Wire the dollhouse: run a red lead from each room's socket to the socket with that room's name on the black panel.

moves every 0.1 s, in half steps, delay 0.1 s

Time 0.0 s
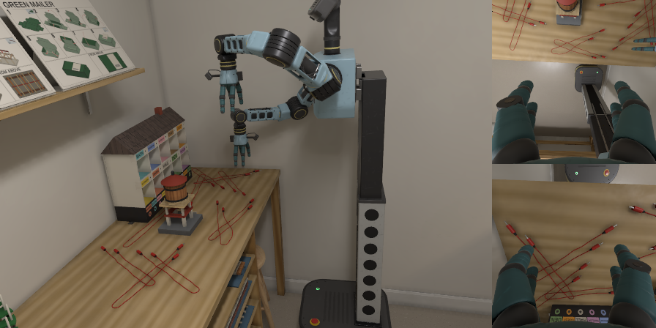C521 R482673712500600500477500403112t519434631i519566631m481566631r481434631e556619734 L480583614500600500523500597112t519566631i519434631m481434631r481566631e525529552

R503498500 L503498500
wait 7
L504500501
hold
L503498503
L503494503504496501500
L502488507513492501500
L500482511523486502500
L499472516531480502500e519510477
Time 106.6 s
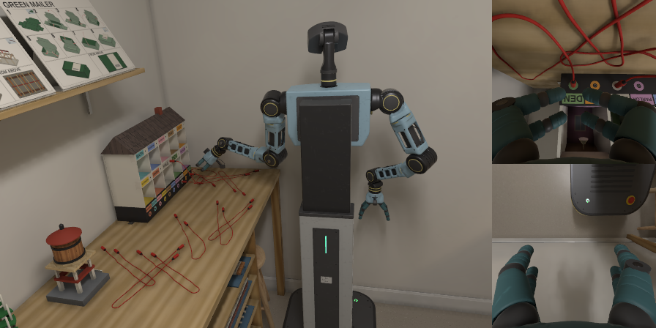C521 R639753684500600500404500527112t519434631i519566631m481566631r481434631e666657624 L421694745427565522472500404019t519517609i519482609m481483609r481517609e521662686

R500522497e500522500 Le500522503
hold
hold
hold
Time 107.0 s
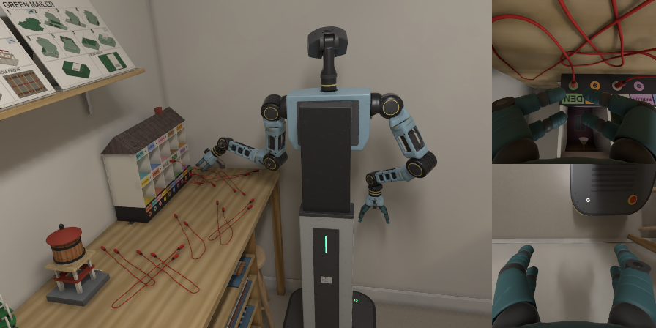C521 R639756684500600500404500527112t519434631i519566631m481566631r481434631e666661624 L421694745427564521472500404019t519517609i519482609m481483609r481517609e521667686

hold
B505500500
R500500500 B516499499
B529498498
B536498497
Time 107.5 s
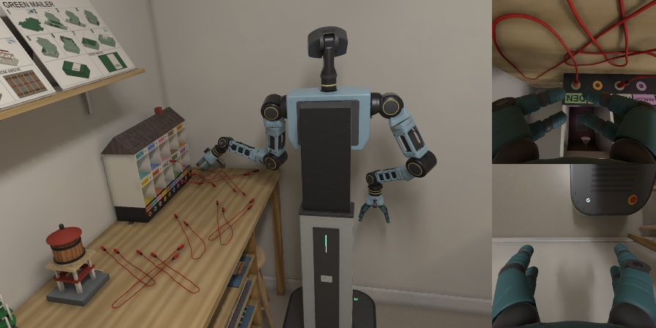C521 R640756686500600500404500527112t519434631i519566631m481566631r481434631e667661627 L422694747427564522472501404019t519517609i519483609m481483609r481517609e522667688

B532498498
B519499499
hold
hold
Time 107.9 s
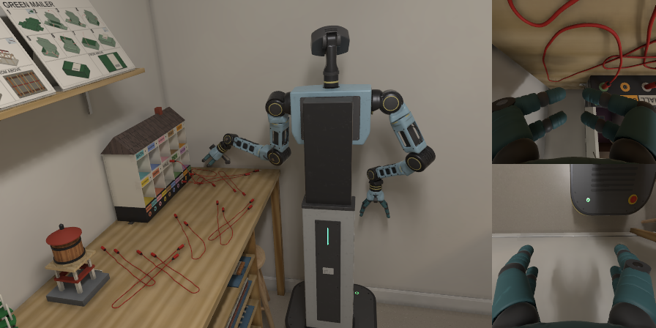C521 R645757699500600499404500527112t519434631i519566631m481566631r481434631e671661638 L427694762427564521472500404019t519517609i519483609m481483609r481517609e526667700

L495496487
hold
hold
hold
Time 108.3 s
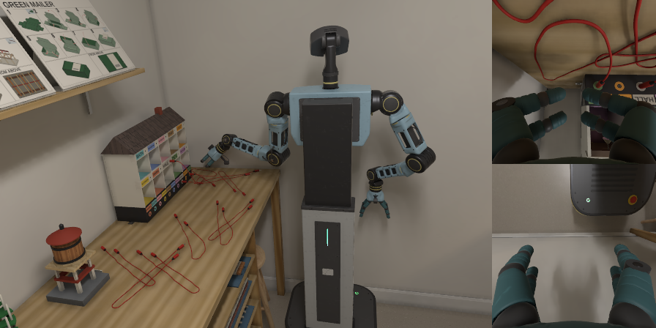C521 R644756697500600500404500527112t519434631i519566631m481566631r481434631e671661637 L426694759427564522472501404019t519517609i519483609m481483609r481517609e526667700

hold
hold
hold
hold
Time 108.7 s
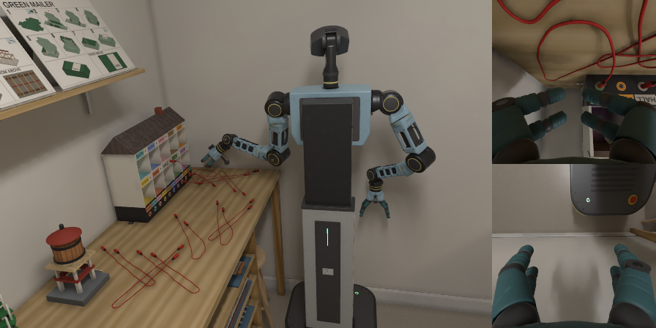C521 R644756697500600500404500527112t519434631i519566631m481566631r481434631e671661637 L426694759427564522472500404019t519517609i519483609m481483609r481517609e526667700

hold
L511492491500492500500t500501500i500499500m500499500r500501500
L521486481500482497500
L534476469500470494500
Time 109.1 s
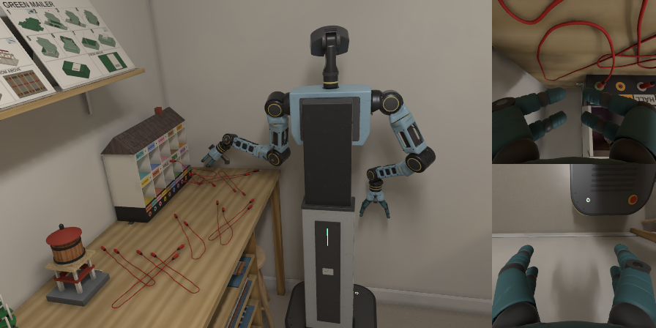C521 R644756697500600500404500527112t519434631i519566631m481566631r481434631e671661637 L427694759426564520474500404019t519518609i519482609m481483609r481517609e527667700

L543472463498462490500m500499500r500501500
L547470459498458484500
L544472456498456482500
L541476456499456477500
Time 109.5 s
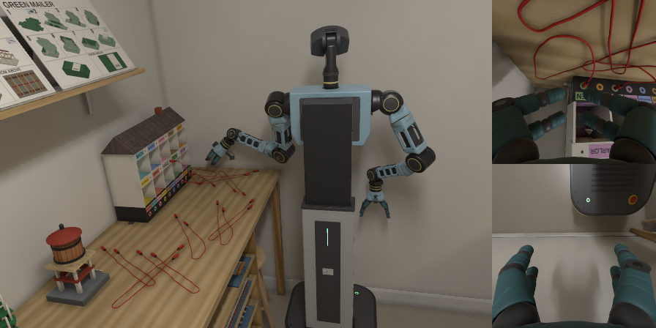C521 R644756697500600500404500527112t519434631i519566631m481566631r481434631e671661637 L434689753428569505494501400020t519518609i519482610m481482609r481518609e533665704

L537478455501458476500
L534480455502458474500
L533482457502458474500
L530482457505458474500
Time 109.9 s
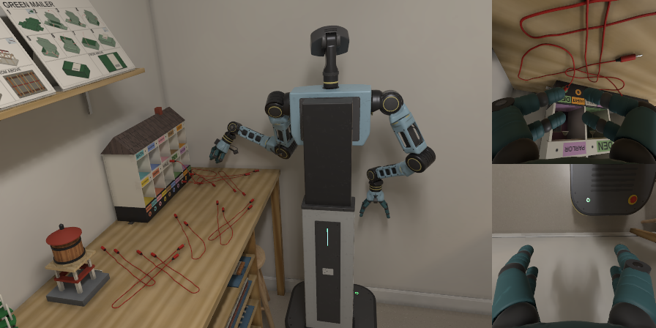C521 R644756697500600500404500527112t519434631i519566631m481566631r481434631e671661637 L440686746438578490517501402020t519518609i519482610m481481609r481519609e537662710

L527484457506458476500
L524486457508458477500
L523486455508456480500
L520488456507456484500
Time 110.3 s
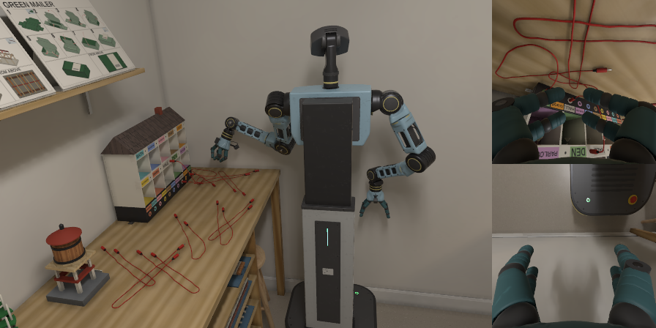C521 R644756697500600500404500527112t519434631i519566631m481566631r481434631e671661637 L445684739453586480540501408020t519518609i519482610m481481609r481519609e537658716

L518490454505454486500
L516492454503454491500
L514494456501452496500
L509496459497454503500
